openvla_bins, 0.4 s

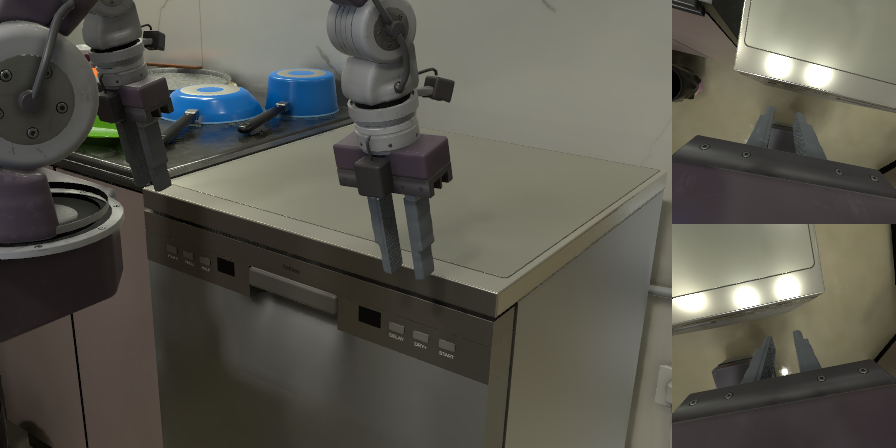R 78 42 891, 17 88 45, 80 14 -59, 29. L -255 -63 1137, 14 88 46, 79 18 -59, 29. Camera 1230, 1 -94 -35

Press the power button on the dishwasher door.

137 178 136 149 140 86 0 112 178 153 159 136 98 0
